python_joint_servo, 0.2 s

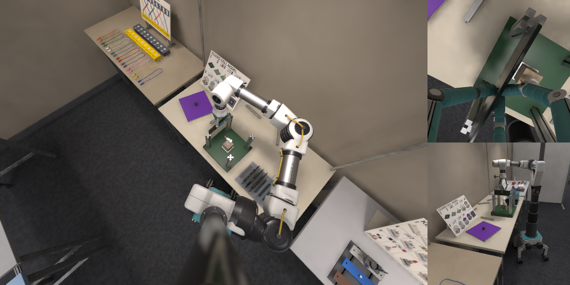R joints 95 2 -89 79 -86 92 12, 457 173 1142, 1 0 -100, -41 -91 -1, 1, tips 0 -9 199, 6 3 198, -3 3 199. Torso joints 496. Base. Head 24 69. Camera 29 20 1995, 33 15 -93, 40 -92 0
arm.servo_j([1.660, 0.029, -1.555, 1.377, -1.503, 1.598, 0.201])
arm.gripper.move(0.001)
arm.move_thumb(0.000, -0.009, 0.199)
arm.move_index(0.006, 0.003, 0.198)
arm.move_middle(-0.003, 0.003, 0.199)
torso.move(0.496)
base.move(0.000, 0.000, 0.000)
head.move(0.415, 1.200)

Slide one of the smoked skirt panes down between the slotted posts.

arm.servo_j([1.657, 0.029, -1.558, 1.378, -1.506, 1.595, 0.202])
arm.gripper.move(0.005)
arm.move_thumb(0.000, 0.004, 0.194)
arm.move_index(-0.007, -0.005, 0.192)
arm.move_middle(0.010, -0.011, 0.192)
